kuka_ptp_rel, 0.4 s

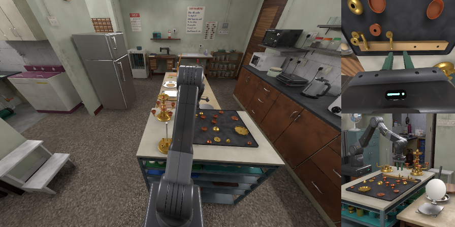R joints 7 53 58 7 71 -105, 674 -113 102, -2 12 -99, -100 -9 1, 28. Torso joints 505. Base. Camera -81 6 679, 79 6 -61, 7 -100 0

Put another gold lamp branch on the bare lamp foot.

PTP_REL {A1 0.83, A2 2.92, A3 -4.58, A4 -0.19, A5 1.46, A6 3.29}
